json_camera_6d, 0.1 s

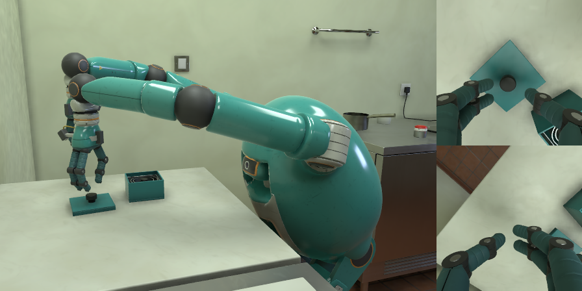R -395 8 1112, 0 98 21, 91 8 -41, 10, tips 0 -14 145, 12 13 146, -12 13 146. L -324 91 977, -1 97 23, 34 -21 92, 42, tips 0 30 145, 12 -29 147, -12 -29 147. Base. Camera 375, 1 -97 -22
{"right": {"position": [-0.395, 0.008, 1.112], "rotation": [0.418, -0.189, 0.889, 0.908, 0.083, -0.410], "gripper": 0.010, "thumb": [0.000, -0.014, 0.145], "index": [0.012, 0.013, 0.146], "middle": [-0.012, 0.013, 0.146]}, "left": {"position": [-0.324, 0.091, 0.977], "rotation": [-0.940, -0.086, 0.330, 0.341, -0.211, 0.916], "gripper": 0.042, "thumb": [0.000, 0.030, 0.145], "index": [0.012, -0.029, 0.147], "middle": [-0.012, -0.029, 0.147]}, "base": [0.000, 0.000, 0.000]}

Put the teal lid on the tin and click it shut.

{"right": {"position": [-0.395, 0.008, 1.112], "rotation": [0.418, -0.190, 0.888, 0.908, 0.083, -0.410], "gripper": 0.010, "thumb": [0.000, -0.013, 0.145], "index": [0.012, 0.012, 0.146], "middle": [-0.012, 0.013, 0.146]}, "left": {"position": [-0.323, 0.112, 0.982], "rotation": [-0.940, -0.086, 0.329, 0.340, -0.211, 0.916], "gripper": 0.036, "thumb": [0.000, 0.026, 0.146], "index": [0.012, -0.024, 0.147], "middle": [-0.012, -0.025, 0.147]}, "base": [0.000, 0.000, 0.000]}
